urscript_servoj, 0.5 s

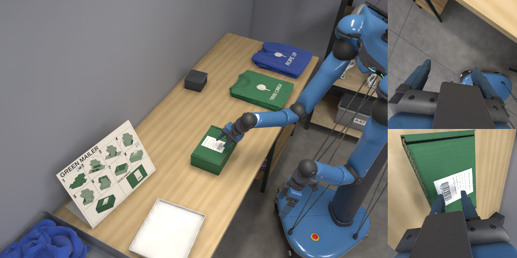R joints -24 27 84 -25 -91 -40, 642 -67 900, 45 -27 -85, 73 -44 52, 38. L joints 18 -2 129 0 -107 -28, 438 331 907, 32 10 -94, -15 -98 -16, 94. Torso joints 657. Base. Camera 882 1205 2230, -5 -72 -70, -100 7 1
servoj([-0.4224, 0.4658, 1.4628, -0.4423, -1.5869, -0.6928]) # right
rq_move(151) # right
servoj([0.3128, -0.0379, 2.2477, 0.0008, -1.8638, -0.4940]) # left
rq_move(0) # left
set_torso([0.657])
set_base([0.000, 0.000, 0.0000])

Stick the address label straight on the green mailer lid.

servoj([-0.2114, 0.8233, 0.8862, -0.0430, -1.6647, -0.8253]) # right
servoj([0.3138, -0.0379, 2.2483, 0.0013, -1.8644, -0.4947]) # left
set_base([0.000, 0.000, 0.0004])
